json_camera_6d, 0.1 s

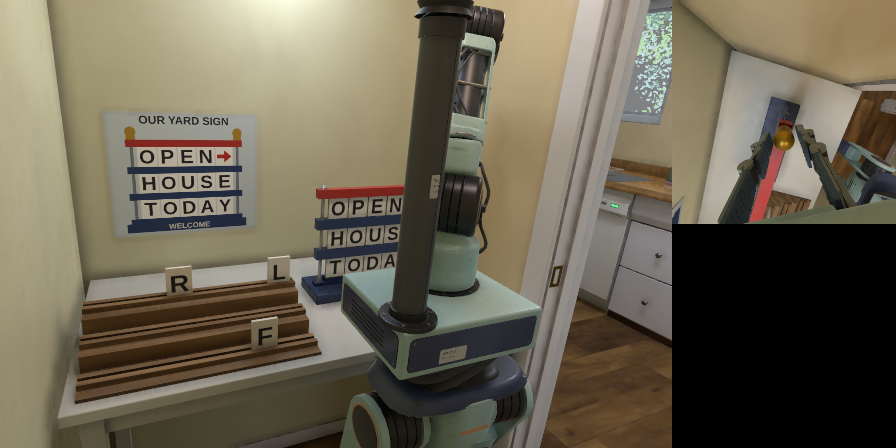R 277 -150 1286, -5 95 30, 82 21 -53, 42. Base. Camera 572, 6 -95 -30
{"arm": {"position": [0.277, -0.150, 1.286], "rotation": [0.570, -0.216, 0.793, 0.820, 0.214, -0.531], "gripper": 0.042}, "base": [0.000, 0.000, 0.000]}

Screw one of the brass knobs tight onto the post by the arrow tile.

{"arm": {"position": [0.277, -0.150, 1.286], "rotation": [0.338, -0.257, 0.906, 0.940, 0.147, -0.309], "gripper": 0.042}, "base": [0.000, 0.000, 0.000]}
